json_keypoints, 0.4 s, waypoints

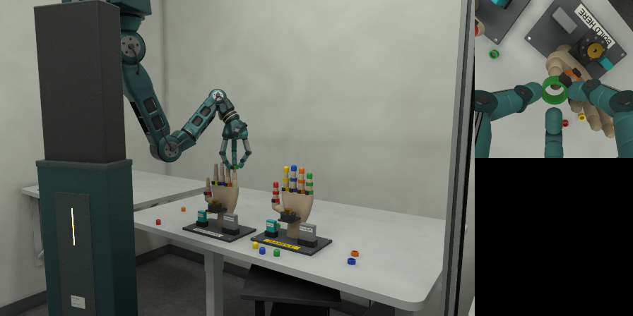R 348 -263 248, 0 0 -100, 10 100 0, 25, tips 0 -22 153, 20 12 153, -15 9 151. Base. Camera -947 -744 459, 93 34 -14, 34 -94 0
{"arm": {"points": [348.4, -262.8, 368.3, 345.9, -285.3, 248.3, 350.3, -240.3, 248.3], "thumb": [0.0, -21.9, 152.5], "index": [20.5, 11.8, 152.6], "middle": [-14.8, 8.6, 151.2]}, "base": [0.0, 0.0, 0.000]}

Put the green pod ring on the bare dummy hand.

{"arm": {"points": [348.2, -262.8, 339.6, 346.1, -276.9, 219.6, 349.6, -248.8, 219.6], "thumb": [0.0, -16.8, 151.4], "index": [16.1, 9.6, 150.9], "middle": [-13.7, 8.1, 150.6]}, "base": [-0.1, 0.0, 0.000]}
